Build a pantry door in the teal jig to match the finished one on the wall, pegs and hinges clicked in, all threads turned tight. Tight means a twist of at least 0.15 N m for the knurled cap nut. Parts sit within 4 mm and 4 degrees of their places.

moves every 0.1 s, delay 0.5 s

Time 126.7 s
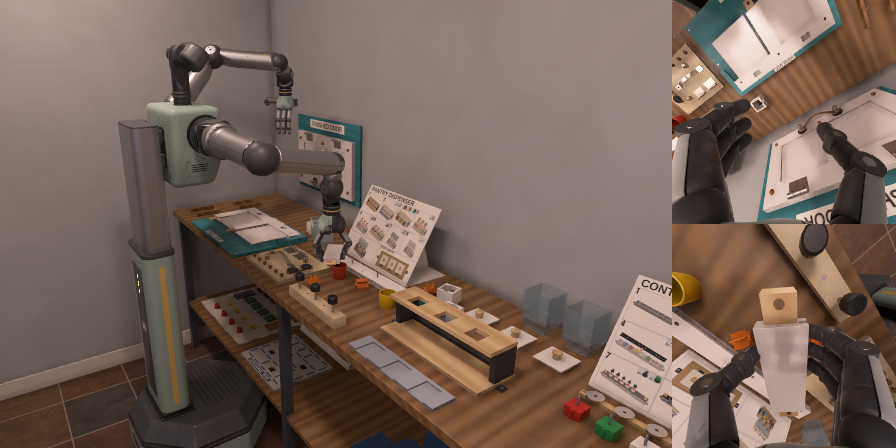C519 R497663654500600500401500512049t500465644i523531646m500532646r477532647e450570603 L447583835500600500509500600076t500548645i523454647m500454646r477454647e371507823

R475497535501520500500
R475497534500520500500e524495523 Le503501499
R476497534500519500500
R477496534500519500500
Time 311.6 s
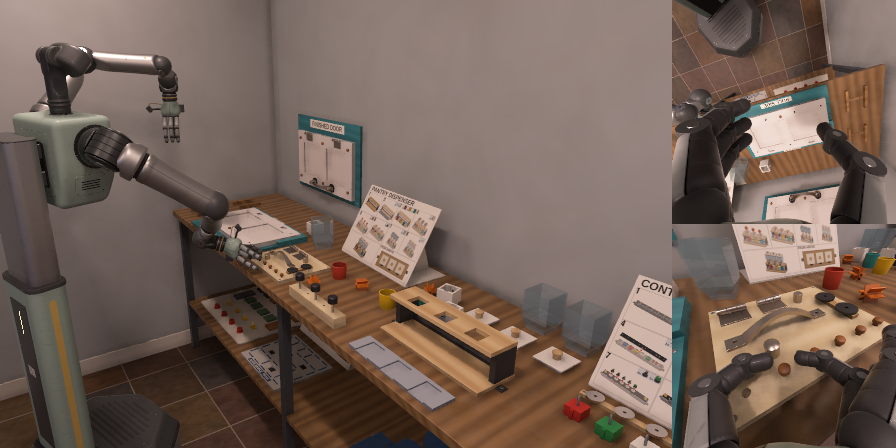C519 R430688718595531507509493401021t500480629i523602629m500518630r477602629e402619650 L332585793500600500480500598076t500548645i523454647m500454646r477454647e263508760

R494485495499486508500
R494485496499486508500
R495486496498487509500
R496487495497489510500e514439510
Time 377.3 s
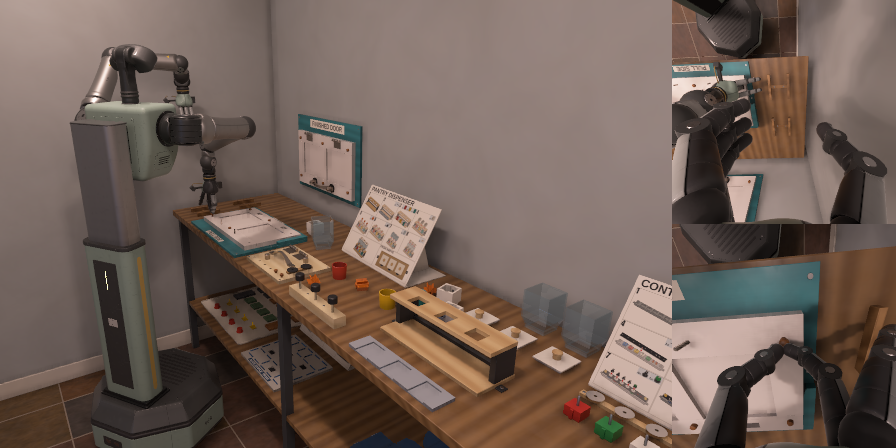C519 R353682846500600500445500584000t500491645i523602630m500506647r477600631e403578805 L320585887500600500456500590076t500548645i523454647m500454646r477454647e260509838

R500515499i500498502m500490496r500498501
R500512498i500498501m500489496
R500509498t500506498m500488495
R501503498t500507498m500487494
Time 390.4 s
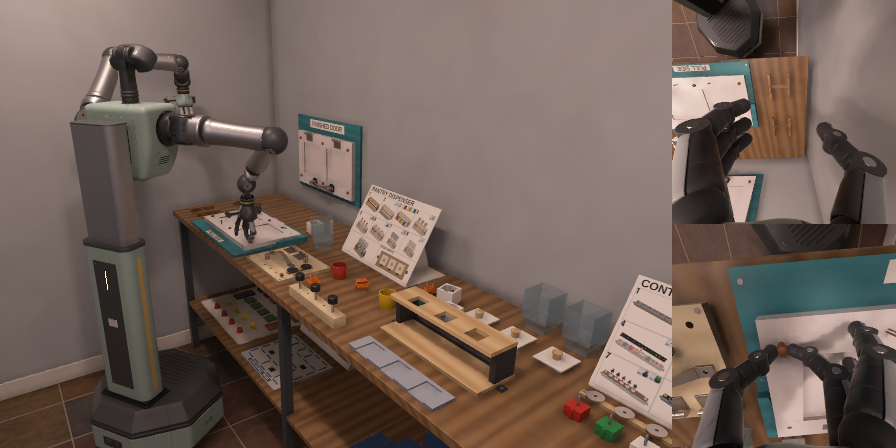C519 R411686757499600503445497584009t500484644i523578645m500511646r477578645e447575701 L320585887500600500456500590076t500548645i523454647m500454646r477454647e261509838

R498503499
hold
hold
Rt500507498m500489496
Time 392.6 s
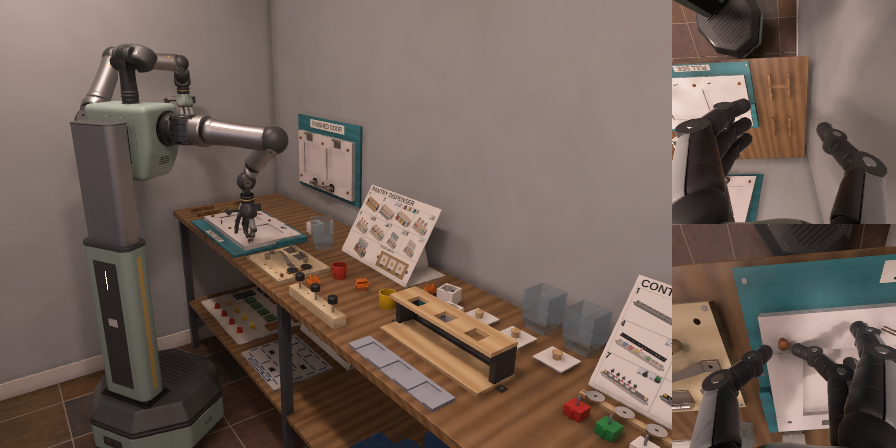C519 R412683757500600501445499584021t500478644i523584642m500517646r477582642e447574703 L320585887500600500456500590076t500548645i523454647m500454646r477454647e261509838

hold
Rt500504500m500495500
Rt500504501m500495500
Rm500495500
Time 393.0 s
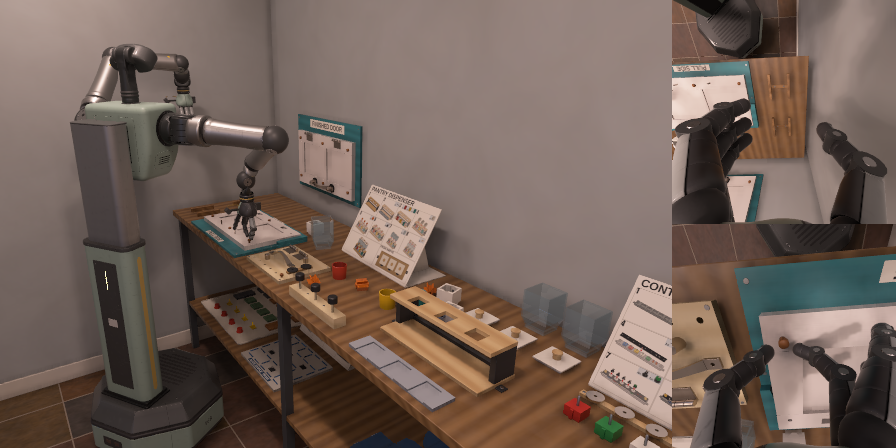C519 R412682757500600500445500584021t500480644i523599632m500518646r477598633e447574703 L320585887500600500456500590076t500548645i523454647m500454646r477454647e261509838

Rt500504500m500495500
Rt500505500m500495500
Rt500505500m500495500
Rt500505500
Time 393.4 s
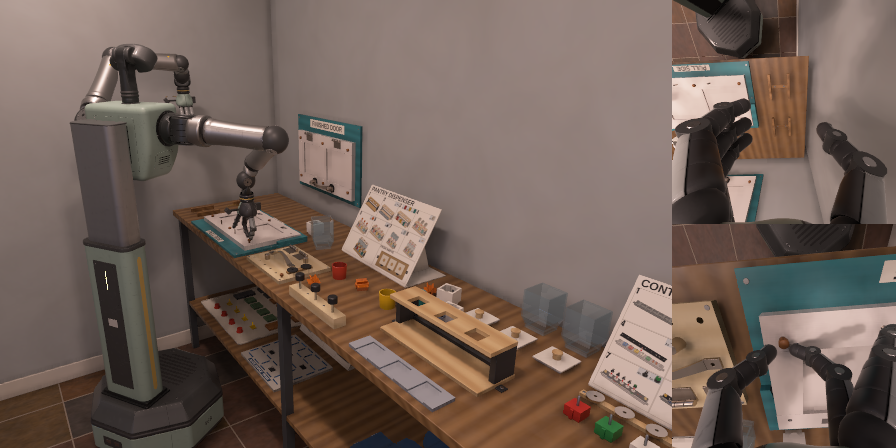C519 R412683757500600500445500584012t500484644i523602630m500513647r477603629e447574703 L320585887500600500456500590076t500548645i523454647m500454646r477454647e261509838

R499501500t500505500
R499506500t500504498m500493497
R499509500t500518490i500498501m500472483r500496504
R499510499t500514493i500492507m500478488r500494505
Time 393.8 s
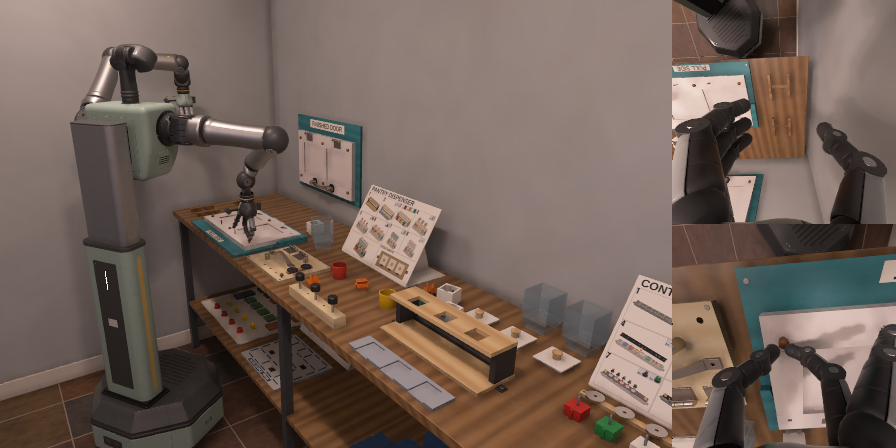C519 R412683757500600500445500584002t500488645i523602630m500507647r477603629e447574703 L320585887500600500456500590076t500548645i523454647m500454646r477454647e261509838

R499511500m500477488r500494505
R499512499t500514493i500497502m500476487r500494505
R499512499t500515493m500475486r500494504
Rm500474485
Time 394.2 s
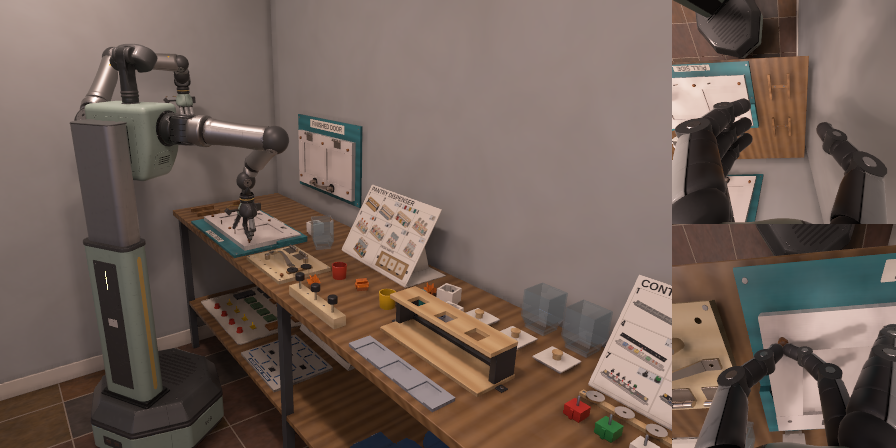C519 R412684757500600500445500584000t500491645i523602630m500506647r477603629e448575704 L320585887500600500456500590076t500548645i523454647m500454646r477454647e261509838

R499509499t500516492i500498501m500473484r500498501
R500503499t500517492i500496502m500472484r500499501
R500500499t500518491m500471482
R499500499
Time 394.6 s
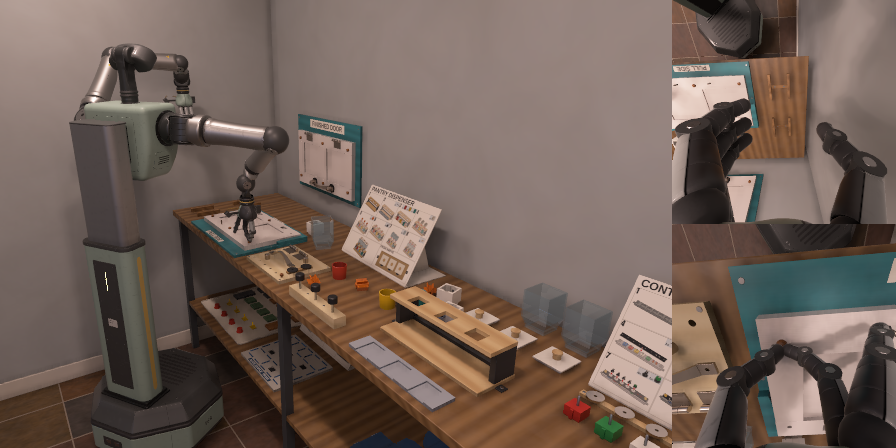C519 R411686757501600501445500584000t500492644i523594636m500505647r477597634e448575705 L320585887500600500456500590076t500548645i523454647m500454646r477454647e261509838

Rt500519490i500499501m500469480r500498501
Rt500520489m500468479r500499500
Rt500521489m500467478r500499500
R499494499t500518491i500501500m500471481r500501499
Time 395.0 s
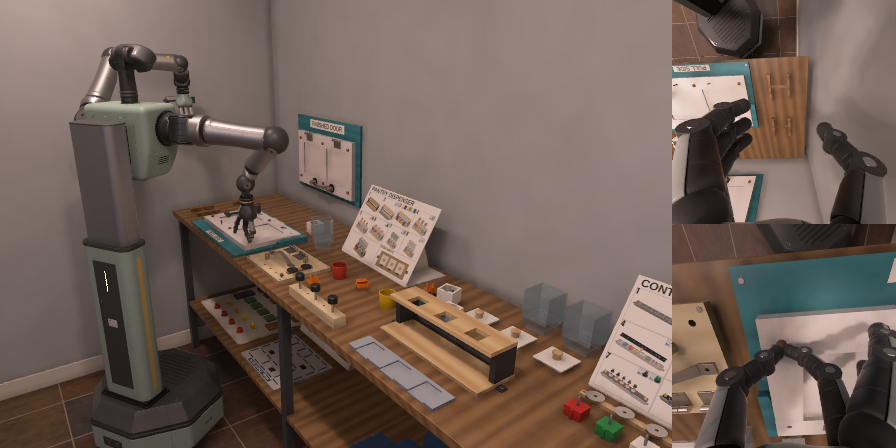C519 R412686757500600500445500584000t500491644i523592637m500505647r477592637e448575705 L320586887500600500456500590076t500548645i523454647m500454646r477454647e261509838

R500483497t500505496i500505496m500487491r500506496
R504478490t500490500i500510492m500509499r500509494
R509481478t500485501i500511491m500517500r500510493
R515488466i500507494m500516502r500508494
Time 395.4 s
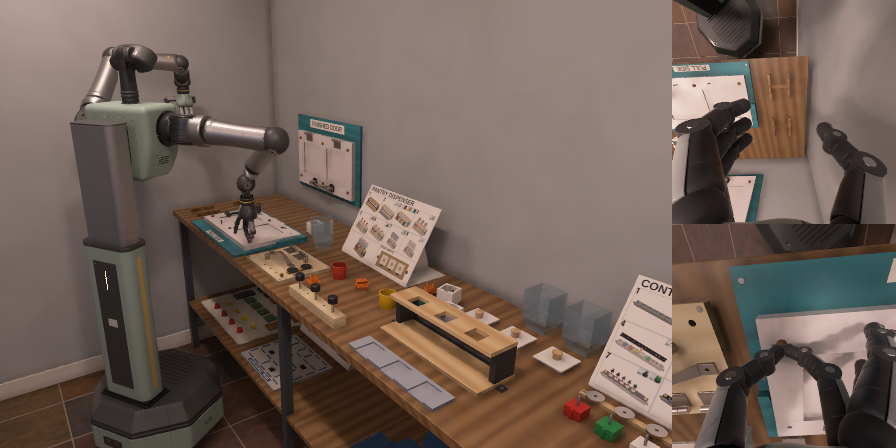C519 R412686757500600500445500584000t500492644i523591638m500505647r477590638e448575705 L320585887500600500456500590076t500548645i523454647m500454646r477454647e261509838

R520494457i500504497m500512502
R523498453e462493440
R524500452e458494446
R523500453
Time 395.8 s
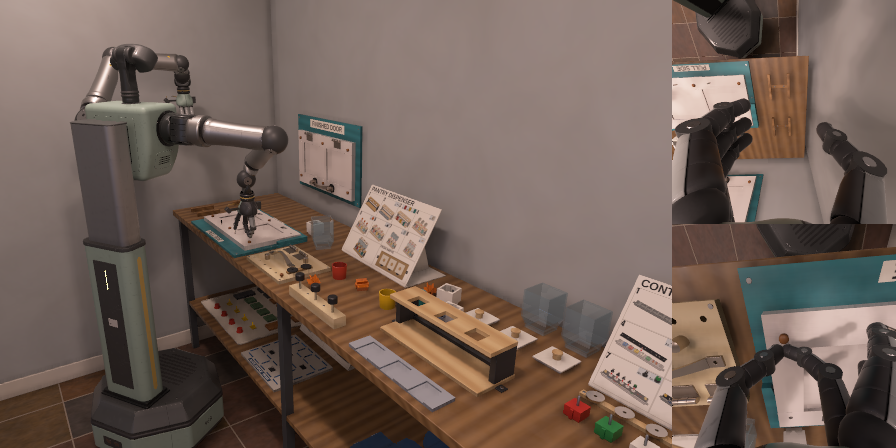C519 R413679755500600501445500584000t500489643i523596634m500506645r477597634e444573694 L320585887500600500456500590076t500548645i523454647m500454646r477454647e261509838

R523500453t500499500
R523500453
R523499453e466493476
R523499453
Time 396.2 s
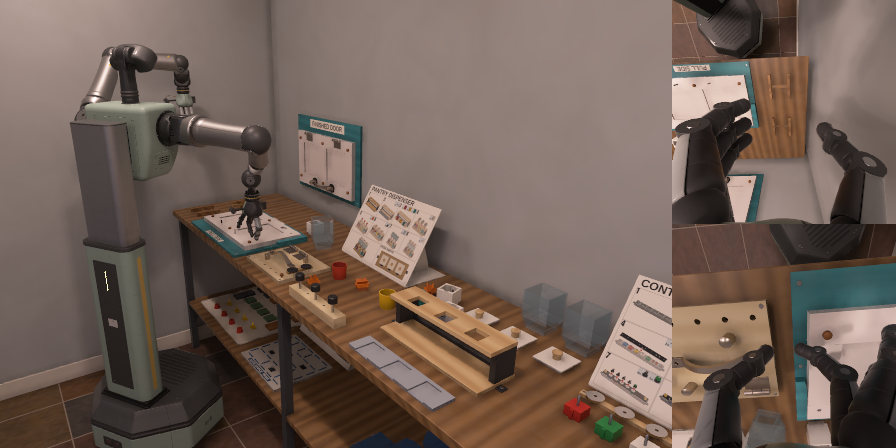C519 R421677738500600500445500584024t500478645i523602629m500520647r477602630e433570674 L320585887500600500456500590076t500548645i523454647m500454646r477454647e261509838

R523500453
R523500452
R523500453e483495491
R521501457500500499500
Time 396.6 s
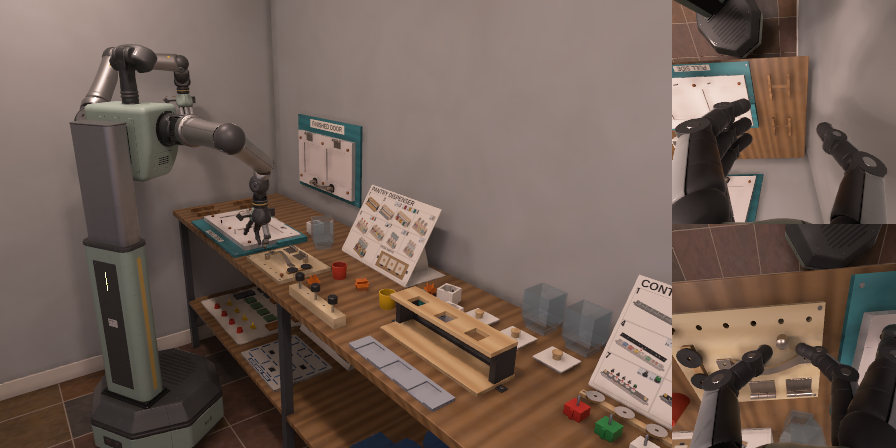C519 R433677715499600500445500584026t500477645i523602629m500521647r477602630e411565654 L320585887500600500456500590076t500548645i523454647m500454646r477454647e261509838

R518503462
R513506472
R507510484
R503509493
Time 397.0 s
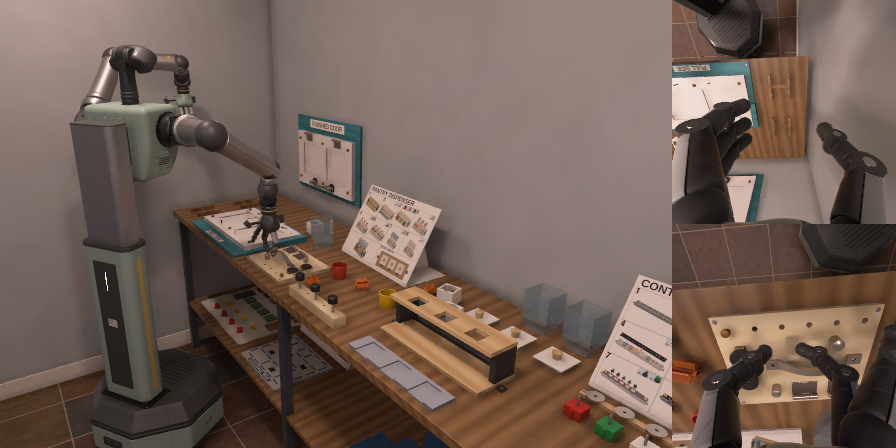C519 R443677694499600500445499584026t500477645i523602629m500521647r477602630e402562649 L320585887500600500456500590076t500548645i523454647m500454646r477454647e261509838

R500504498
hold
hold
hold
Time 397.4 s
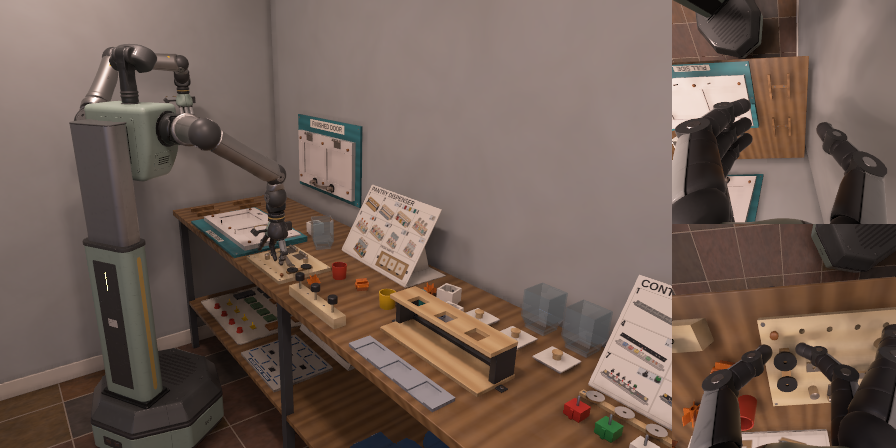C519 R450679681500600501445499584026t500477645i523602629m500521647r477602630e401561649 L320585887500600500456500590076t500548645i523454647m500454646r477454647e261509838

R500507500
R502515501
R502516501e509512504
R501514501e504511501
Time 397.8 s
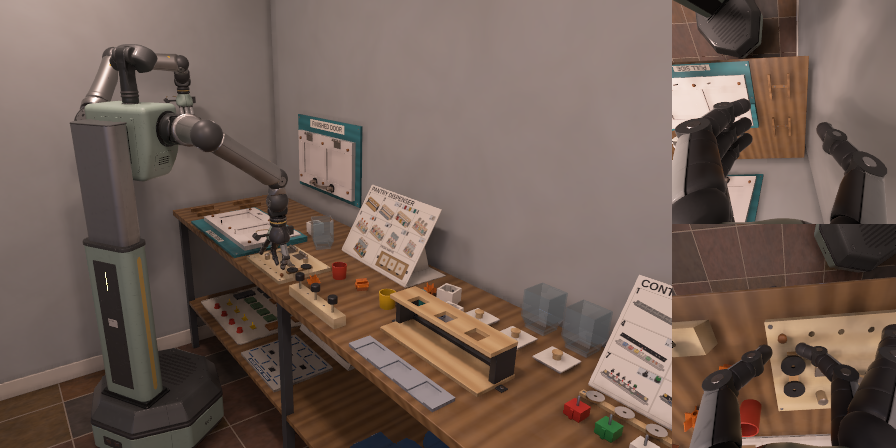C519 R451682679500600500445500584026t500477645i523602629m500521647r477602630e402562649 L320585887500600500456500590076t500548645i523454647m500454646r477454647e261509838

R499513500
R498511500
R499506499
hold
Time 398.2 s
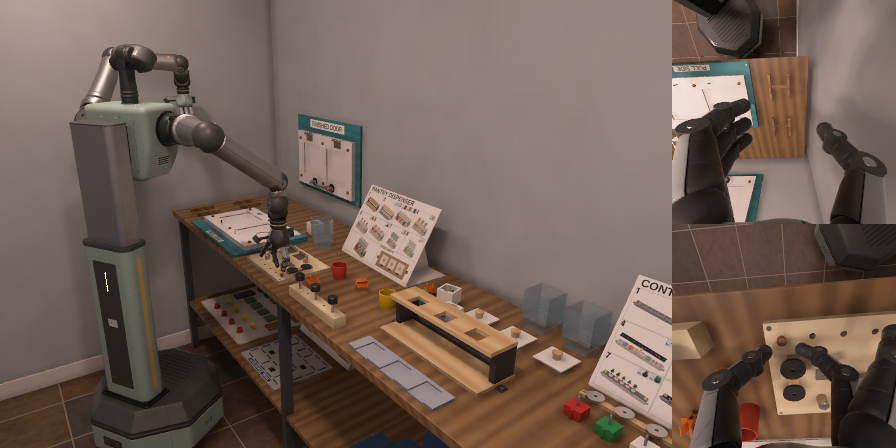C519 R452685679500600500445500584026t500477645i523602629m500521647r477602630e403564650 L320585887500600500456500590076t500548645i523454647m500454646r477454647e261509838

R499501500
hold
Rt500501501m500498500
Rt500504500m500495500
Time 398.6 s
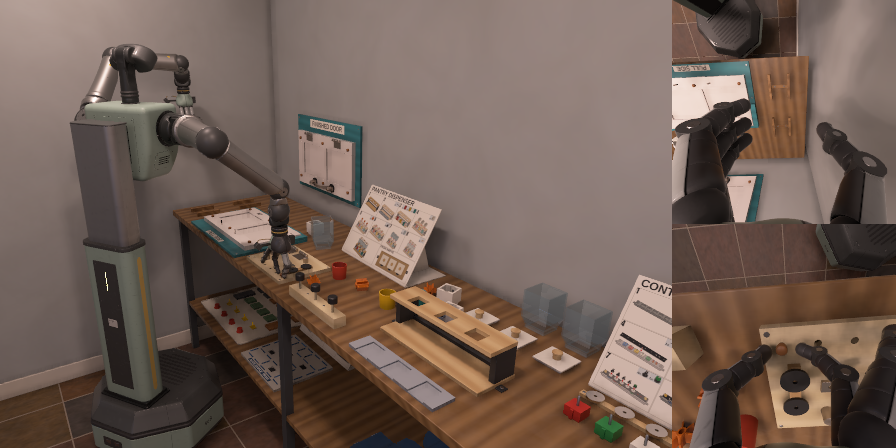C519 R452691680500600500445500584026t500477645i523602629m500521647r477602630e405568651 L320585887500600500456500590076t500548645i523454647m500454646r477454647e261509838

R499500500
R498500500t500505500m500495500
Rm500495500
Rt500504500m500495500
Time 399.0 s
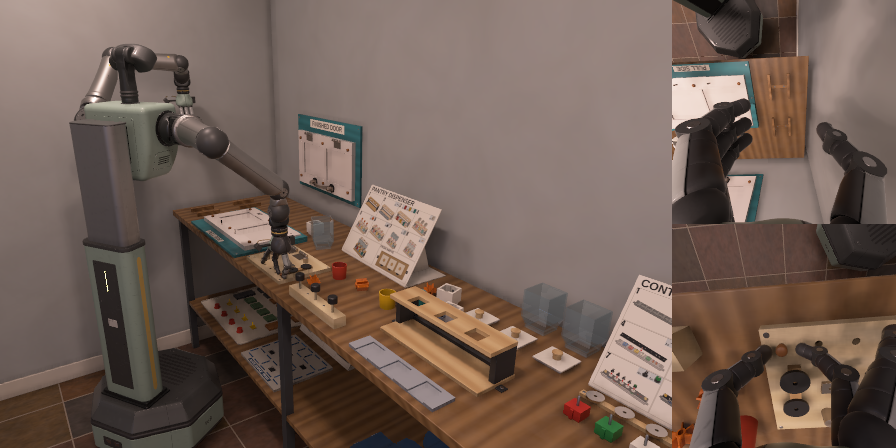C519 R452691680500600500445500584026t500477644i523602629m500521647r477602630e406568651 L320585887500600500456500590076t500548645i523454647m500454646r477454647e261509838

Rt500505500m500495500
Rm500495500
Rt500505500m500495500
Rt500502499m500496498r500501499
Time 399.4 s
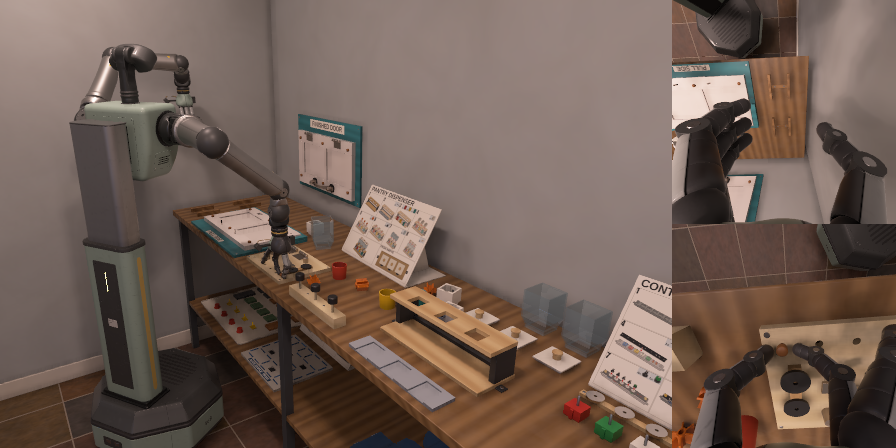C519 R452691679500600500445500584019t500480645i523602629m500516647r477602630e405568651 L320585887500600500456500590076t500548645i523454647m500454646r477454647e261509838

Rt500505498i500496503m500491496r500499501
Rt500509496i500494505m500486493r500495504
Ri500494505r500492506
Rt500510496i500494505m500486494r500493506
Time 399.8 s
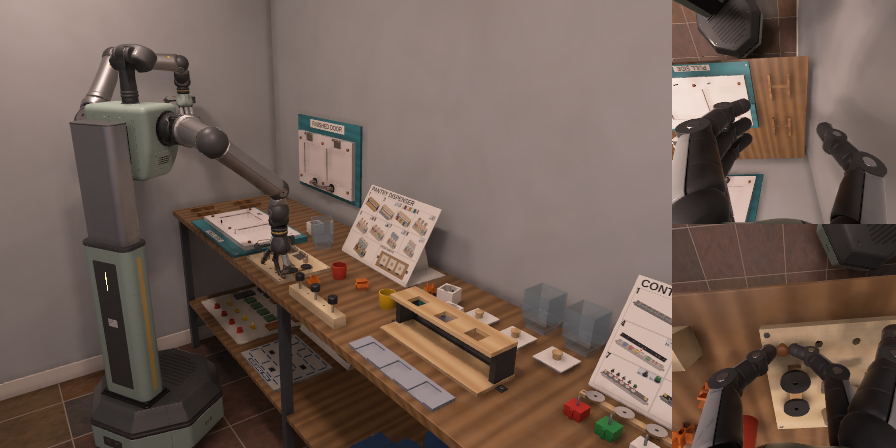C519 R452691679500600500445500584012t500483645i523602629m500512647r477602630e405568651 L320585887500600500456500590076t500548645i523454647m500454646r477454647e261509838

Ri500494505r500494505
Rt500509497i500493505r500493504
Ri500493504
Ri500493504r500497502
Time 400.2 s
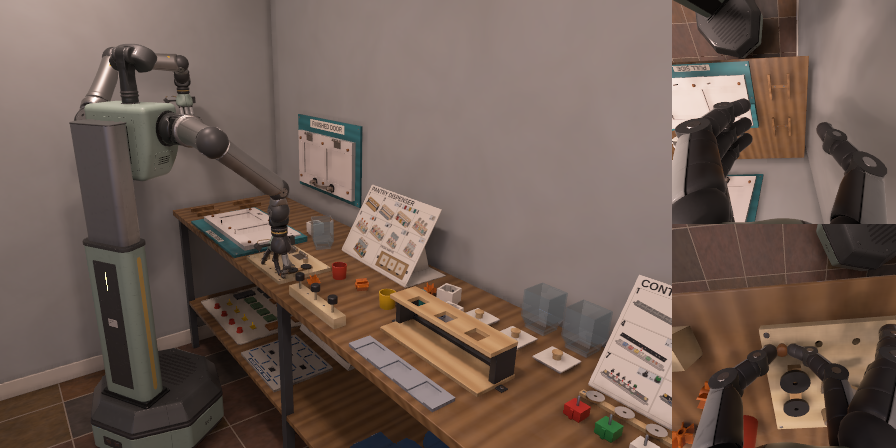C519 R452691679500600500445500584010t500483645i523600632m500511646r477600632e405568651 L320585887500600500456500590076t500548645i523454647m500454646r477454647e261509838

R499498500i500493504
R499490500i500493504
R499481500i500493504
R498473502
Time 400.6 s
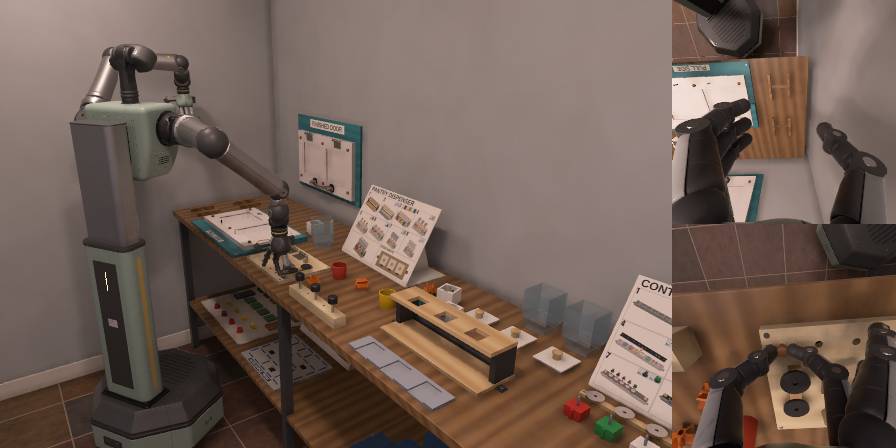C519 R452691679500600500445500584009t500484644i523591638m500510646r477589640e405568651 L320585887500600500456500590076t500548645i523454647m500454646r477454647e261509838

R498470507e494488498
R499478521e503495502
R499489535e515502508
R500495547e523506512
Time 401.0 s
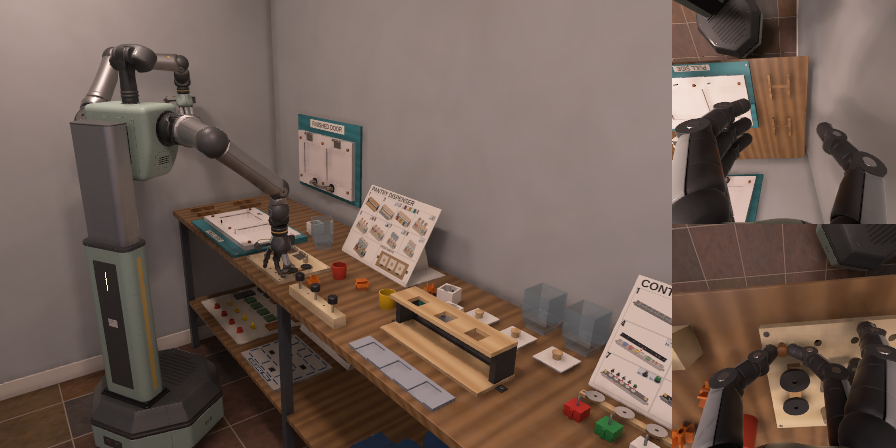C519 R452690680500600500445500584009t500484645i523584642m500510646r477586642e405567651 L320585887500600500456500590076t500548645i523454647m500454646r477454647e261509838

R500498553e528510516
R499498556e532510520
R499498555e534512525
R498498554
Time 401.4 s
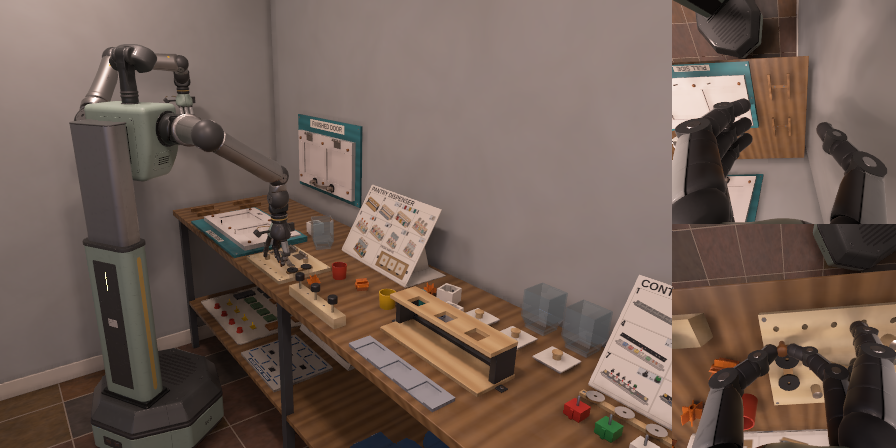C519 R452679684500600500445500584009t500484645i523580645m500510646r477587642e403562650 L320585887500600500456500590076t500548645i523454647m500454646r477454647e261509838

R498499555501500501500
R499498555
R499498555
R499498554
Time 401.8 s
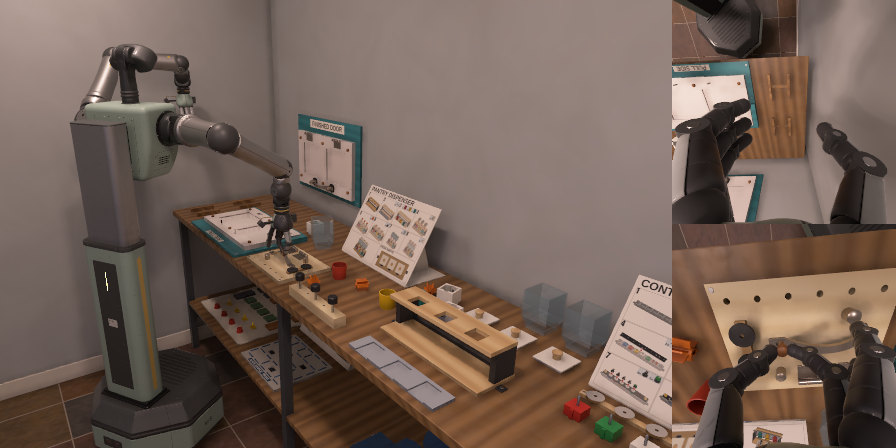C519 R452678706500600500445500584009t500484645i523580645m500510646r477587642e415566656 L320585887500600500456500590076t500548645i523454647m500454646r477454647e261509839

R499498555
R499498555
R499498555
R499498554
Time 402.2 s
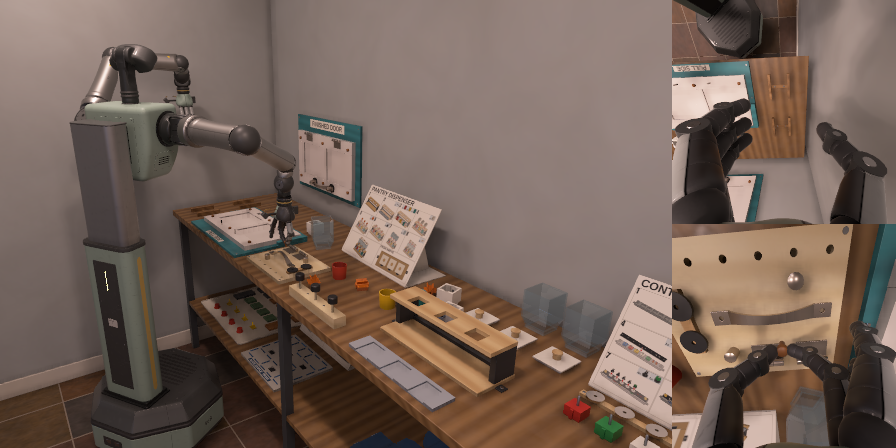C519 R452678734499600501445499584009t500484645i523580645m500510646r477587642e433570675 L320585887500600500456500590076t500548645i523454647m500454646r477454647e261509838

R499499553
R499502547e513501550
R499504539
R500507525
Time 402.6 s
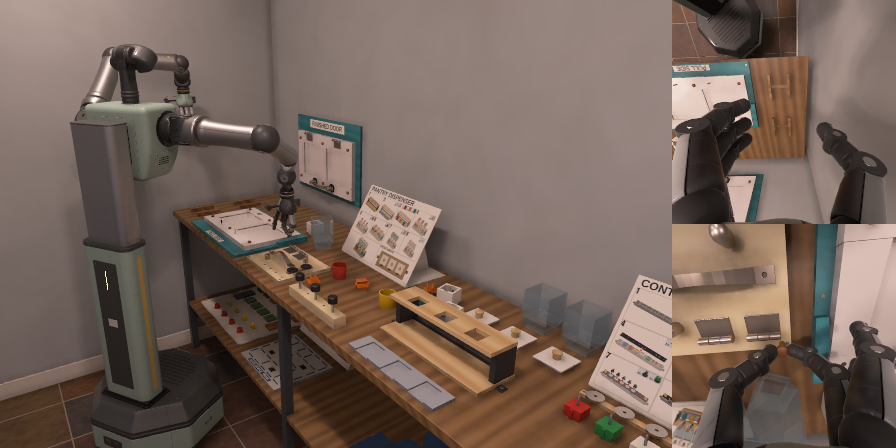C519 R453677755499600501445499584009t500484645i523580645m500510646r477587642e442571690 L320585887500600500456500590076t500548645i523454647m500454646r477454647e261509838

R498512510
R499508502
hold
hold
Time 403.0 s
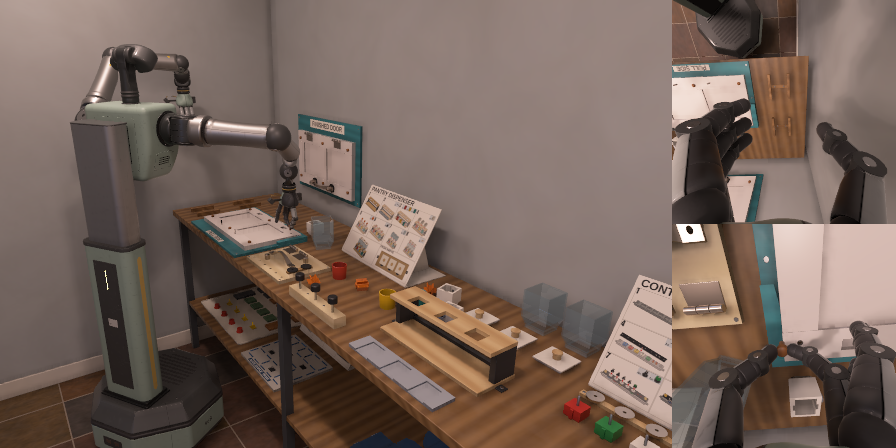C519 R453678778499600501445499584009t500484645i523580645m500510646r477587641e449573711 L320585887500600500456500590076t500548645i523454647m500454646r477454647e260509838

hold
hold
hold
R498501498
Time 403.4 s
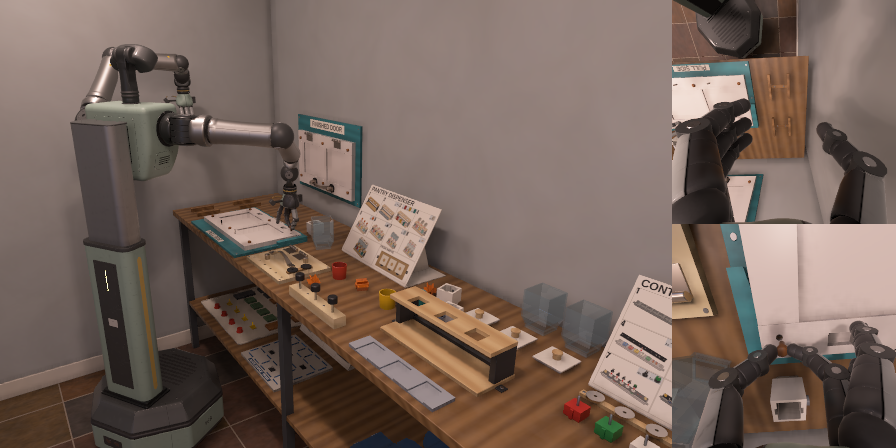C519 R453682785500600501445499584009t500484645i523580645m500510646r477587641e450574719 L320585887500600500456500590076t500548645i523454647m500454646r477454647e260509838

R497503497
R498502497
R499501498
R499501499
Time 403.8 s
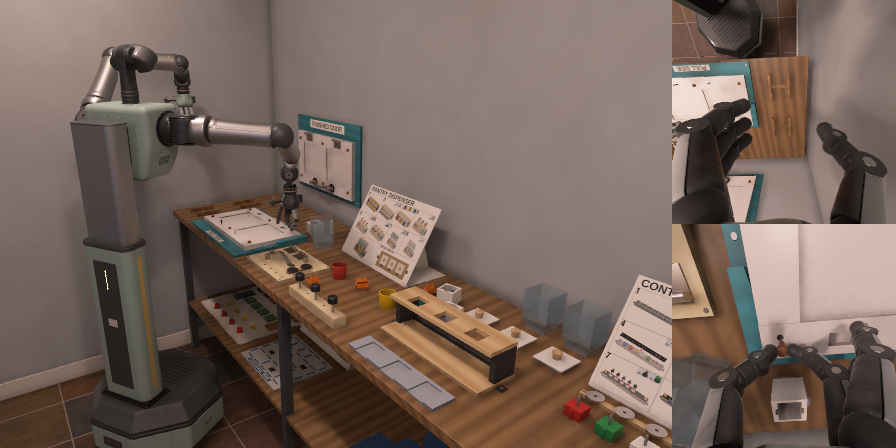C519 R453682785500600501445499584009t500484645i523580645m500510646r477587641e450574719 L320585887500600500456500590076t500548645i523454647m500454646r477454647e260509838

R498502499
R499503500
R499503500
hold
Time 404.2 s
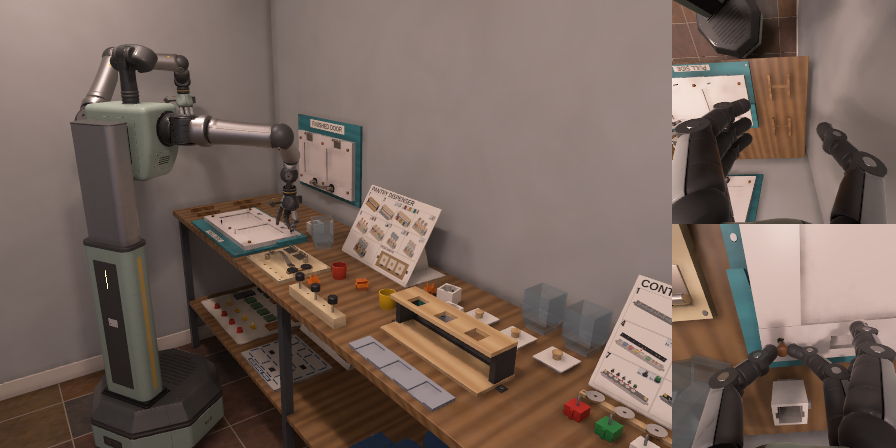C519 R453683784500600501445499584009t500484645i523580645m500510646r477587641e450574719 L320585887500600500456500590076t500548645i523454647m500454646r477454647e260509838

hold
hold
R499500499
R499501499
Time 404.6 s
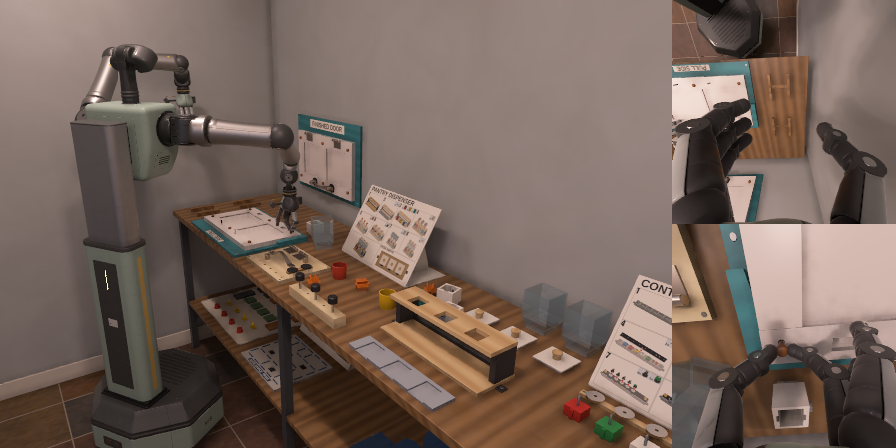C519 R453684784500600501445499584009t500484645i523580645m500510646r477587641e450575719 L320585887500600500456500590076t500548645i523454647m500454646r477454647e260509838

R499501499
R499501500
R498501500
hold
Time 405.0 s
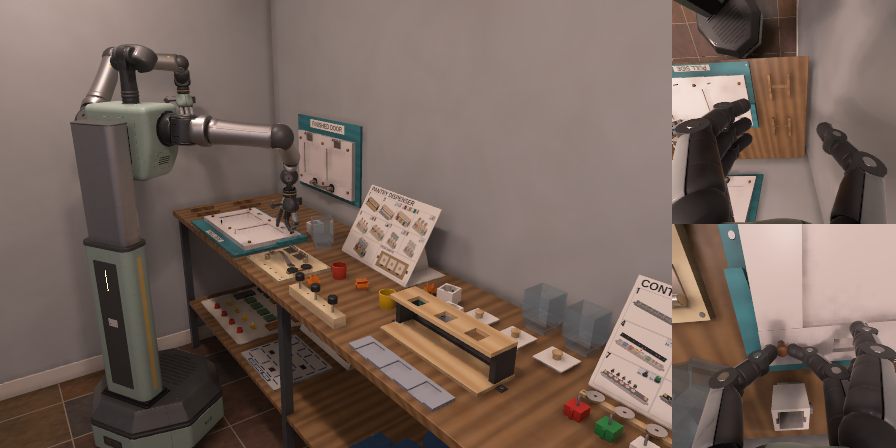C519 R453685784500600501445499584009t500484645i523580645m500510646r477587641e450575720 L320585887500600500456500590076t500548645i523454647m500454646r477454647e260509838

hold
hold
R499501499t500513494i500499500m500481491
R499502499t500514494m500480490
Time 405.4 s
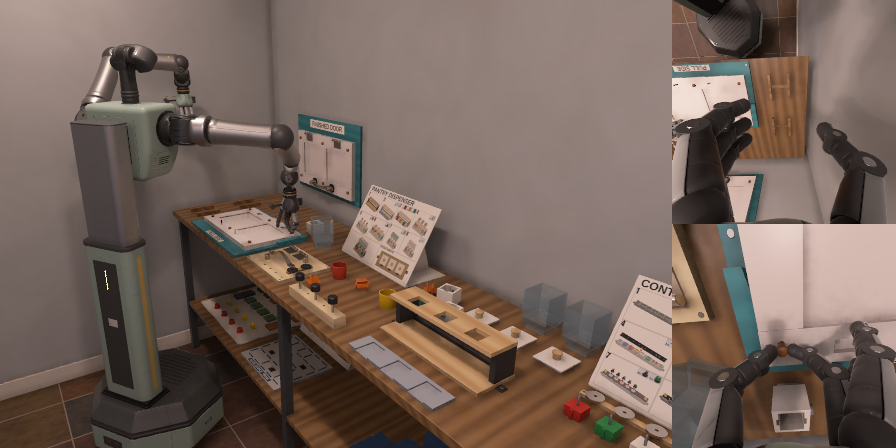C519 R453686784500600501445499584009t500484645i523580645m500510646r477587641e450575720 L320585887500600500456500590076t500548645i523454647m500454646r477454647e260509838

R499503499i500499500m500479490
Ri500499500
R498502499
hold
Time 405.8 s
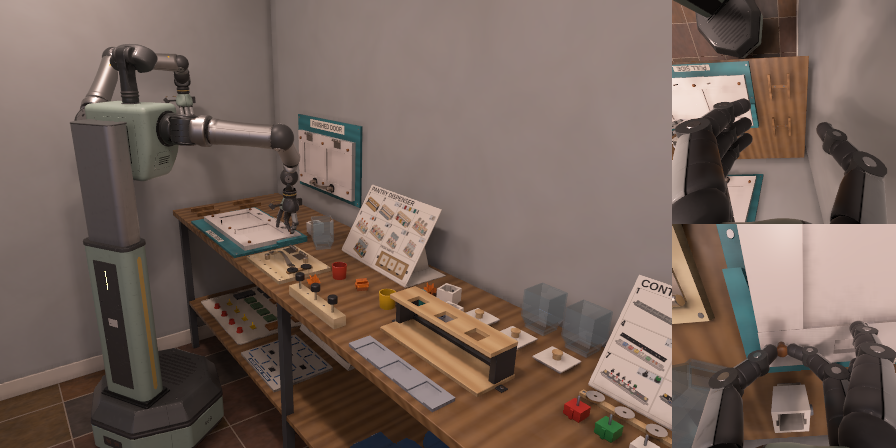C519 R453686784500600501445499584009t500484644i523580645m500510646r477587641e450575720 L320585887500600500456500590076t500548645i523454647m500454646r477454647e260509838

hold
hold
Rt500507498m500489496r500501499
Rt500501500m500499500r500501500
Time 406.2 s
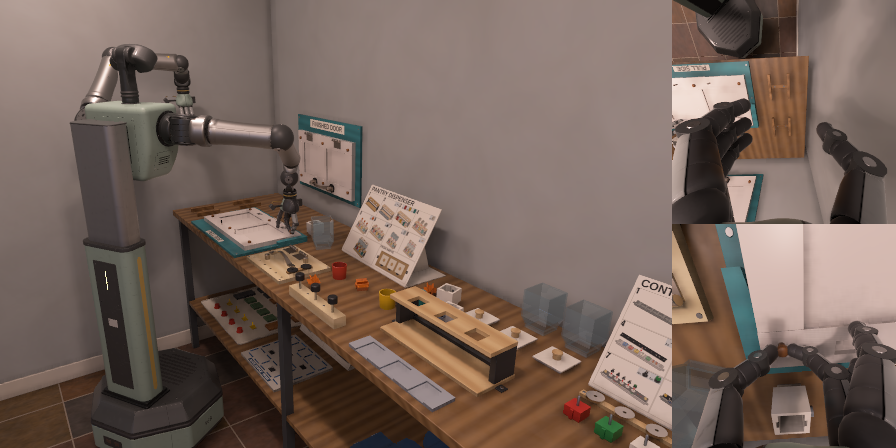C519 R453687784500600501445499584008t500485644i523578645m500510646r477587641e450576720 L320585887500600500456500590076t500548645i523454647m500454646r477454647e261509838

Rt500499500m500501500
Rr500501499
Rt500499499m500500499
R499499499t500499500m500501500
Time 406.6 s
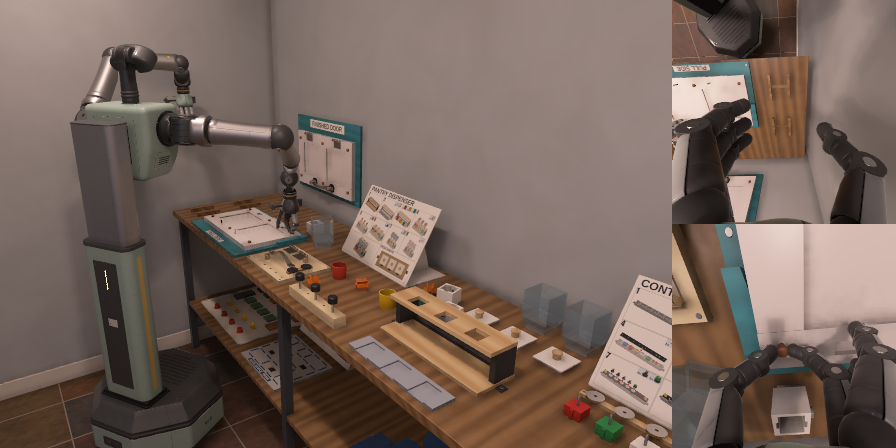C519 R453687784500600501445499584008t500485644i523577645m500511646r477587642e450576720 L320585887500600500456500590076t500548645i523454647m500454646r477454647e261509838

Rt500496500m500503500
Rt500496500
Rt500496500
hold
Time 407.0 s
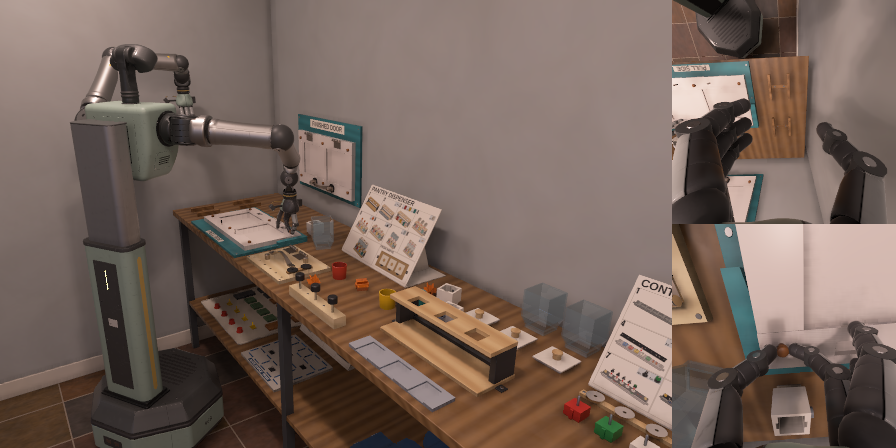C519 R453687784500600501445499584012t500483644i523577645m500513646r477586641e450576720 L320585887500600500456500590076t500548645i523454647m500454646r477454647e260509838

R499494500t500499500
R499486499499500500500t500501500
R500484499499500499500i500511494m500502500r500506496
Rt500501501i500514492m500503500r500512492
Ri500518490r500512491
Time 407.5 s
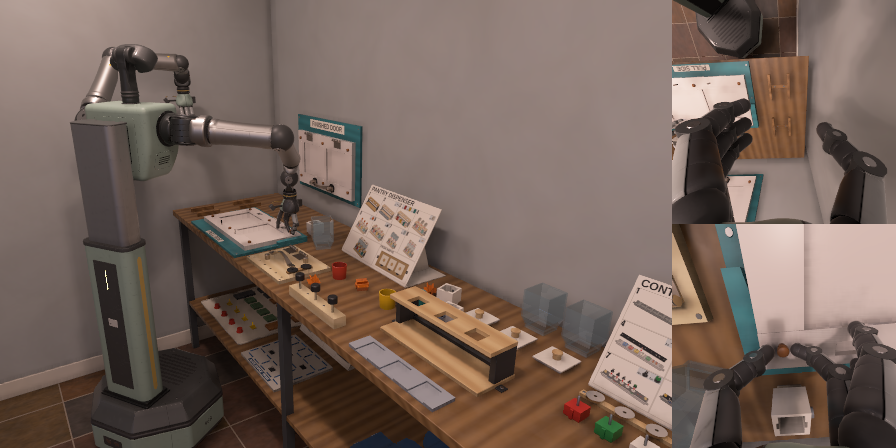C519 R453687784500600501445499584018t500480644i523577645m500515647r477586641e450576720 L320585887500600500456500590076t500548645i523454647m500454646r477454647e260509838

Ri500514491r500510492
Ri500510493r500506495
R498499499t500503500i500506494m500496500r500505496
Rt500505500m500495500
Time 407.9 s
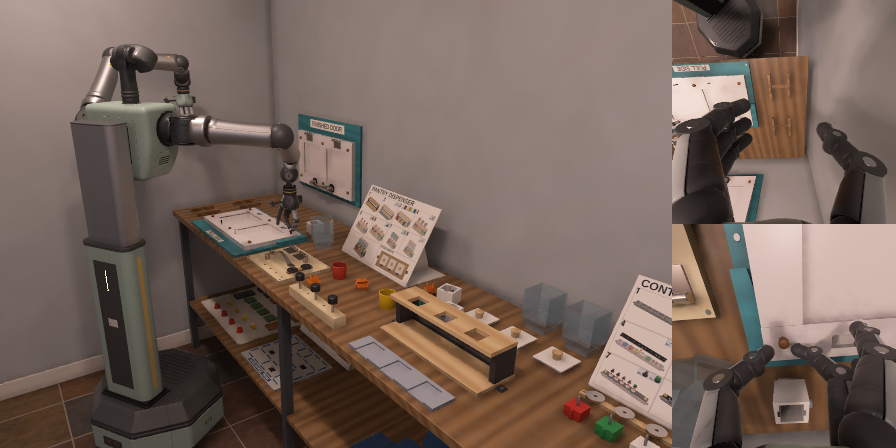C519 R453682784500600501445500584019t500480644i523582643m500516647r477589640e450574719 L320585887500600500456500590076t500548645i523454647m500454646r477454647e260509838

Rt500505500m500495500
Rt500505500m500495500
Rt500505500m500495500
Rt500505500m500495500
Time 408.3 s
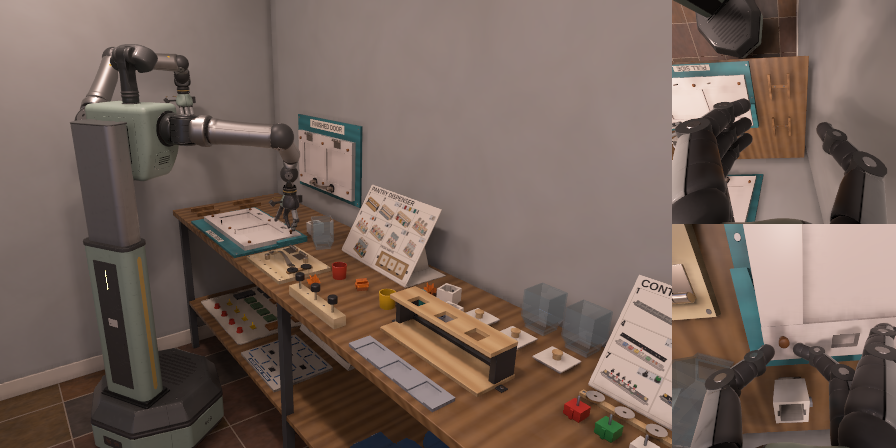C519 R453682784500600500445500584020t500480645i523597634m500518647r477601630e450574719 L320585887500600500456500590076t500548645i523454647m500454646r477454647e260509838

Rt500505500m500495500
Rt500505500m500495500
Rt500505500m500495500
Rt500501500m500498500
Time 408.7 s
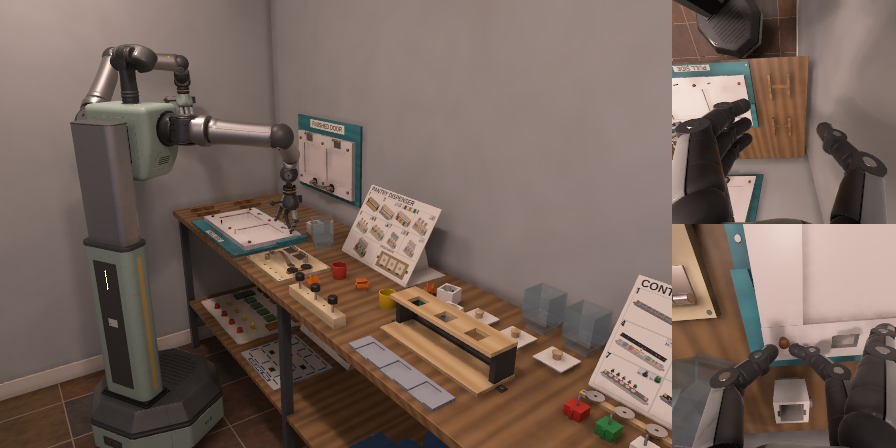C519 R453682784500600500445500584009t500486645i523598633m500512647r477603629e450574719 L320585887500600500456500590076t500548645i523454647m500454646r477454647e260509838

R499501500t500512495i500503497m500482491r500498501
R498505500t500526484i500501499m500461472r500496504
R498509500t500532478i500496503m500456462r500494505
R499510500t500525484i500491506m500464472r500494505
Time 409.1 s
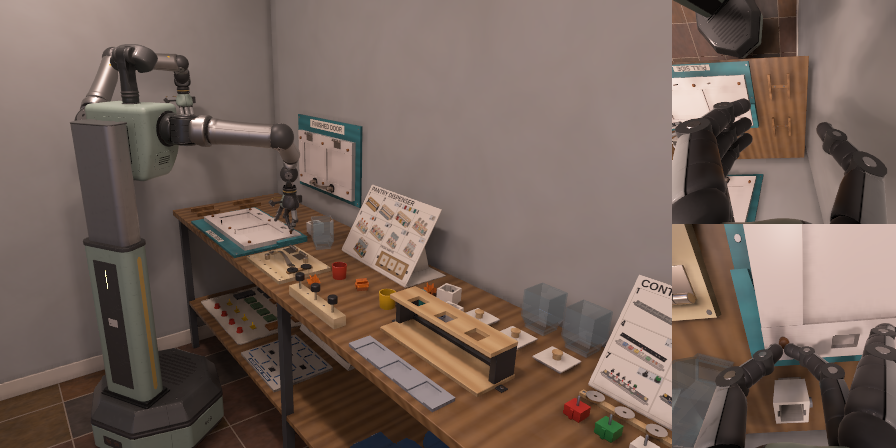C519 R453682784500600500445500584000t500491645i523598633m500507647r477603629e450574719 L320585887500600500456500590076t500548645i523454647m500454646r477454647e260509838

R499513499t500527482i500492506m500461470r500494505
R499516499t500539467i500497502m500450445r500494505
R499514499t500540467m500450445r500493505
Rm500450446r500494504
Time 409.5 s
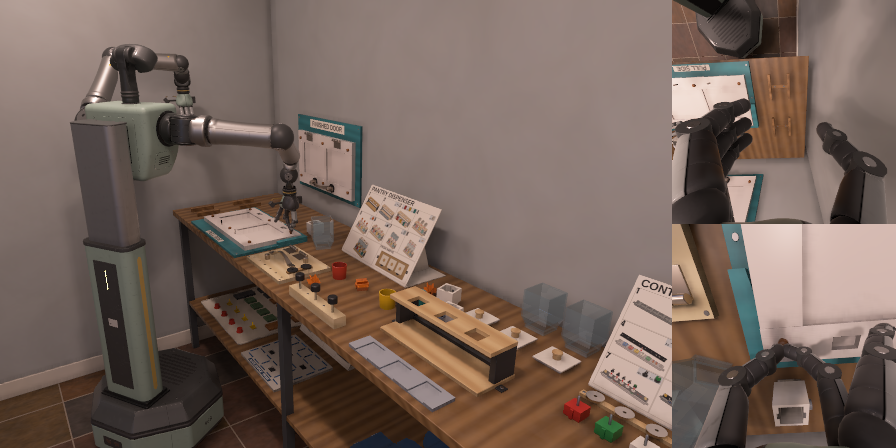C519 R453684784500600501445500584000t500493644i523596635m500504645r477600631e450575719 L320585887500600500456500590076t500548645i523454647m500454646r477454647e260509838

R499509499m500450447
R499503499r500496502
R499500499r500496502
Rr500495503
